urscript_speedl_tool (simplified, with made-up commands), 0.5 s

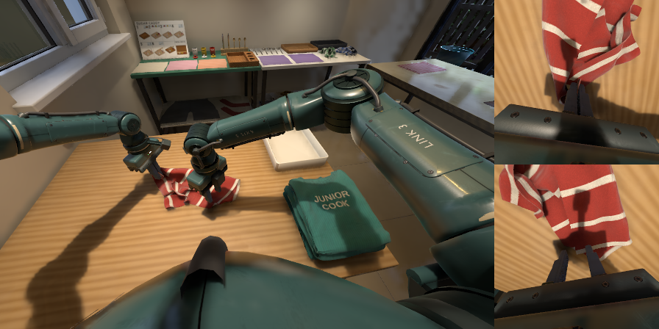R -105 459 317, 0 100 0, 52 0 85, 34. L -312 472 404, 7 100 -1, -26 1 -97, 2. Base. Head -10 46. Camera 1316, 0 72 69, 100 0 0

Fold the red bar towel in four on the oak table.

right: speedl(in_tool([-0.008, 0.002, 0.066, 0.00, 0.00, 0.00]), a=5)
right: rq_move(177)
left: speedl(in_tool([0.000, 0.000, 0.000, 0.00, 0.00, 0.00]), a=5)
left: rq_move(253)
set_base([0.000, 0.000, 0.000])
set_head([0.00, 0.00])
